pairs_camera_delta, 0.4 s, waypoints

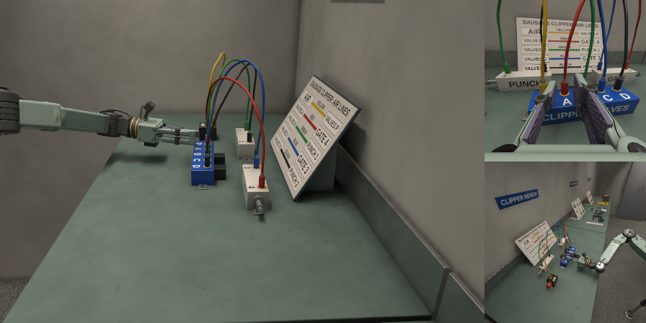R -150 -77 1147, 99 13 -5, -10 36 -93, 28. Base. Camera 452, 2 -93 -38

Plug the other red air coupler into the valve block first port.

position x=-80 y=-46 z=-9 rotation rx=-0.1 ry=-0.1 rz=+0.0 grip=+32 | base forward=+0 left=+0 turn_left=+0.0
